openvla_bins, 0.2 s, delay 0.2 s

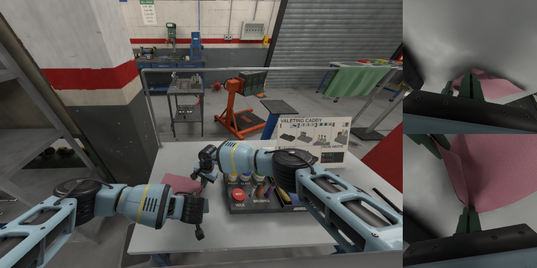R 12 265 698, -9 84 53, -86 -33 38, 3. L -31 313 595, -2 42 91, -100 4 -4, 3. Base. Camera 1454, 0 -79 -62

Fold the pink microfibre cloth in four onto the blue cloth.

125 123 126 127 123 123 7 128 125 126 125 128 128 8 128 128 128
